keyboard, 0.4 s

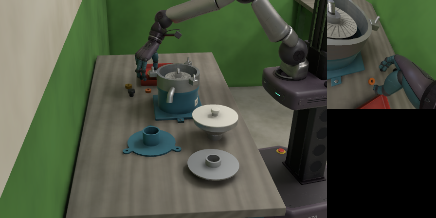R -65 701 1595, 0 100 0, -66 0 -75, 52, tips 15 13 124, 24 80 125, 7 81 126, -10 40 66, -22 39 60. Base. Camera 784, 0 48 88, 100 0 0

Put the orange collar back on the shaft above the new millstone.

> a2 f29 w2 q1
